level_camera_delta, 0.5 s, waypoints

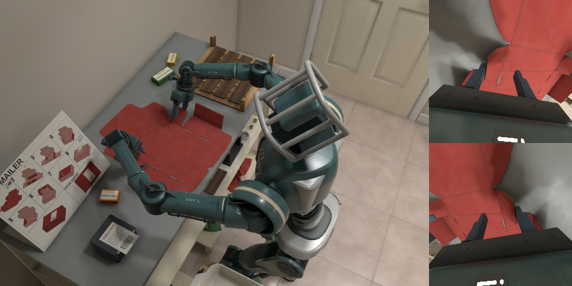R -158 1307 1183, -20 93 -30, 51 36 78, 60. L -314 1309 938, 19 94 28, 52 -34 78, 60. Base. Camera 1365, 0 79 61, 100 0 0

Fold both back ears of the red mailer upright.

R486480478499500500499 L515480522501500499499 B500500500
